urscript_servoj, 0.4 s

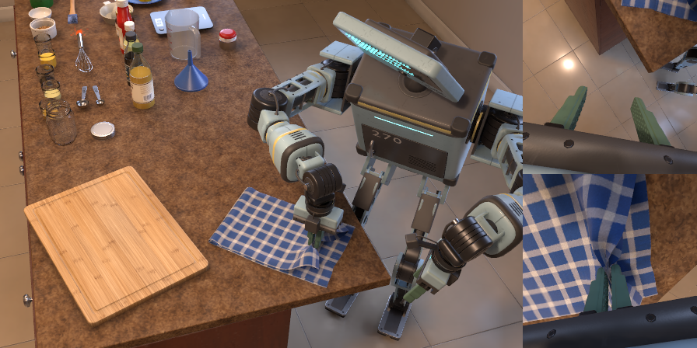R joints 133 16 -95 73 102 -91 55, 588 -73 49, 1 1 -100, -3 100 1, 6. L joints 135 25 -89 48 -67 94 -63, 664 198 128, 0 -34 -94, -100 0 0, 61. Torso joints 354. Camera 1617 272 1273, -66 -32 -68, -47 88 3
servoj([2.3216, 0.2814, -1.6592, 1.2817, 1.7731, -1.5926, 0.9654]) # right
rq_move(240) # right
servoj([2.3524, 0.4313, -1.5594, 0.8431, -1.1643, 1.6485, -1.1012]) # left
rq_move(114) # left
set_torso([0.354])

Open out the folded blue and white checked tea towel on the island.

servoj([2.4008, 0.4225, -1.6538, 1.3276, 1.8180, -1.6686, 0.8800]) # right
servoj([2.3530, 0.4310, -1.5592, 0.8418, -1.1643, 1.6492, -1.1018]) # left
